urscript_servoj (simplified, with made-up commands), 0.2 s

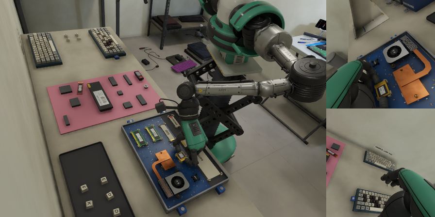R joints 108 41 -70 113 -109 99 -112, 490 -87 290, 0 0 -100, 100 0 0, 96, tips 15 -12 123, 21 106 124, 4 106 125, -13 107 122, -28 104 102. L joints 74 96 -83 116 55 -93 140, 354 539 19, 13 2 -99, 40 -92 3, 18, tips 17 -23 107, 18 -67 106, 6 -45 63, -10 -43 56, -22 -42 51. Torso joints 217. Base. Camera 568 937 620, -21 -71 -67, -98 16 14
right: servoj([1.8916, 0.7137, -1.2242, 1.9794, -1.8967, 1.7248, -1.9634])
right: rq_move(0)
right: set_thumb([0.015, -0.012, 0.123])
right: set_index([0.021, 0.106, 0.124])
right: set_middle([0.004, 0.106, 0.125])
right: set_ring([-0.013, 0.107, 0.122])
right: set_little([-0.028, 0.104, 0.102])
left: servoj([1.2872, 1.6777, -1.4556, 2.0176, 0.9613, -1.6317, 2.4475])
left: rq_move(208)
left: set_thumb([0.017, -0.023, 0.107])
left: set_index([0.018, -0.067, 0.106])
left: set_middle([0.006, -0.045, 0.063])
left: set_ring([-0.010, -0.043, 0.056])
left: set_little([-0.022, -0.042, 0.051])
set_torso([0.217])
set_base([0.000, 0.000, 0.0000])

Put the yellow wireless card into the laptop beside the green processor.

left: servoj([1.2926, 1.6839, -1.4468, 2.0240, 0.9676, -1.6408, 2.4408])
left: rq_move(205)
left: set_index([0.017, -0.069, 0.108])
left: set_middle([0.006, -0.044, 0.064])
left: set_little([-0.022, -0.042, 0.052])
set_base([0.000, 0.000, 0.0002])
